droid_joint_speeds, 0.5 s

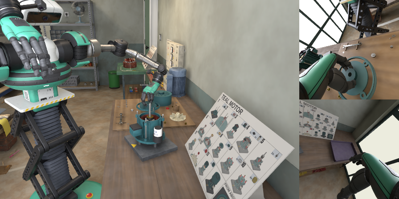R joints 109 60 -69 113 -99 95 -129, 461 -212 424, 0 0 -100, 100 0 0, 96, tips 15 -12 123, 21 106 124, 4 106 125, -13 107 122, -28 104 102. L joints 81 88 -99 85 128 -81 -112, 338 459 82, -2 0 -100, 16 99 0, 31, tips 15 -23 124, 24 -68 126, 6 -70 125, -9 -41 57, -21 -40 53. Torso joints 305. Base. Camera 1041 -469 539, -56 75 -35, 80 60 0

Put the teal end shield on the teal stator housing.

[0.00, 0.00, 0.00, 0.00, 0.00, 0.00, 0.00, 0.00, 0.000, 0.000, 0.000, 0.000, 0.000, 0.000, 0.000, 0.000, 0.000, 0.000, 0.000, 0.000, 0.000, 0.000, 0.000, 0.03, 0.04, 0.05, 0.06, -0.02, -0.06, 0.07, 0.83, 0.000, 0.000, 0.000, 0.000, 0.000, 0.000, 0.000, 0.000, 0.000, -0.002, -0.001, -0.001, -0.001, -0.002, -0.004, 0.000, 0.000, 0.000, 0.000]
